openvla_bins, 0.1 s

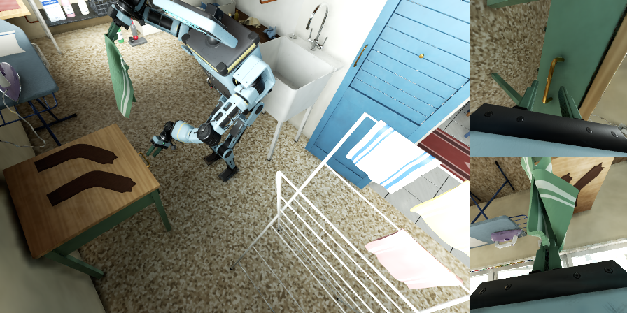R -554 -528 1020, -61 74 27, 62 66 -41, 3. L -506 -13 1399, -65 73 19, -42 -14 -89, 40. Base. Camera 1806, 10 -58 -81

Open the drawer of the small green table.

128 128 128 128 128 128 0 124 133 129 128 128 128 77 128 128 128
